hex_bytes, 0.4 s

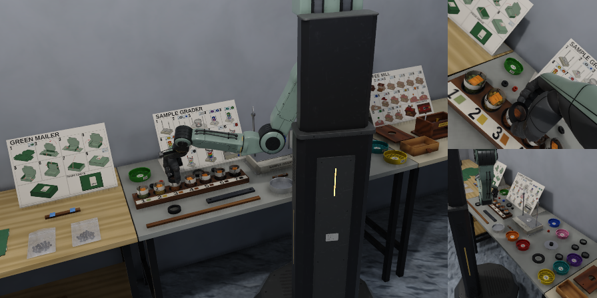R -272 876 1618, 0 100 0, -46 0 89, 45, tips 19 21 148, 31 85 149, 8 85 149, -13 52 67. Base. Camera 957, -3 42 91, 100 6 0

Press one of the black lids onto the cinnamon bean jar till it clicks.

801801794800800800BD4800800800800800800800800800800800800800800800
